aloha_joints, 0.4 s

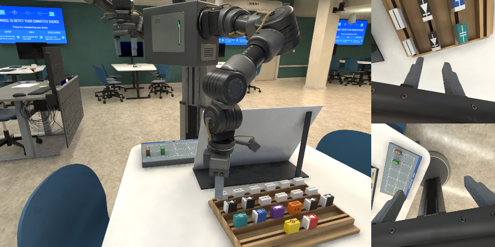R joints 119 14 -80 143 -76 30 -135, 300 -99 455, 0 0 -100, 0 -100 0, 110. L joints 78 59 -112 78 -57 0 49, 472 533 105, -1 1 -100, 88 48 0, 36. Torso joints 831. Base. Camera 937 812 479, -71 -62 -32, -66 75 0
[1.356, 1.030, -1.956, 1.367, -1.002, -0.003, 0.855, 0.33, 2.080, 0.253, -1.388, 2.500, -1.321, 0.530, -2.349, 1.00, 0.831, 0.000, 0.000, 0.000]

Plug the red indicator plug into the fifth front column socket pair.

[1.323, 1.181, -1.942, 1.249, -0.971, 0.084, 0.807, 0.33, 2.079, 0.253, -1.388, 2.501, -1.322, 0.530, -2.349, 1.00, 0.831, 0.000, 0.000, 0.000]
